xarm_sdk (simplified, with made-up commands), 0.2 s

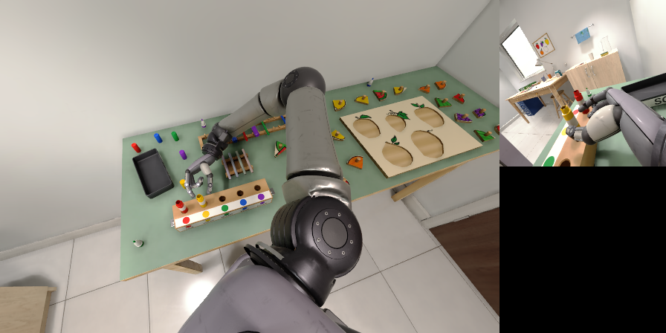R 348 -127 80, -79 54 -28, 56 83 2, 19, tips 13 17 104, 13 61 105, 6 37 62, -9 34 55. Base. Head -48 58. Camera 97 -53 579, 35 -39 -85, -75 -66 0
arm.set_servo_cartesian([347.8, -126.5, 80.1, 176.5, -73.9, 149.1])
arm.set_gripper_position(200)
arm.move_thumb(12.8, 17.4, 104.2)
arm.move_index(13.2, 61.1, 105.4)
arm.move_middle(5.5, 36.8, 62.2)
arm.move_ring(-8.9, 34.0, 55.0)
base.move(0.0, 0.0, 0.0)
head.move(-48.5, 58.3)

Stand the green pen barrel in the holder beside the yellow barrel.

arm.set_servo_cartesian([364.1, -175.3, 105.5, 210.3, -69.9, 104.3])
arm.set_gripper_position(203)
arm.move_thumb(12.9, 16.9, 104.3)
arm.move_index(13.2, 61.3, 105.4)
arm.move_middle(5.5, 36.8, 61.8)
arm.move_ring(-8.9, 34.0, 55.1)
base.move(-0.1, -0.1, 0.0)
head.move(-48.4, 58.3)
